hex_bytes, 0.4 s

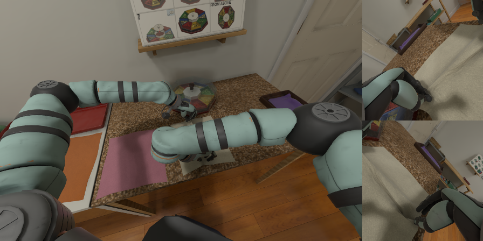R 42 431 187, 3 100 2, 98 -4 21, 13, tips 11 31 103, 18 54 106, 3 59 106. L 1 433 378, 1 100 0, -98 0 -21, 0, tips 9 -41 99, 16 -29 100, 4 -50 104. Base. Head 20 36. Camera 1264, -6 75 66, 100 8 0

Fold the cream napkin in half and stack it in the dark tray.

80C7D07DA6967F180054680C7BC7F37EA7F67F280D8167F8800800800800800800FFF800800800800800800800800800800800800800800
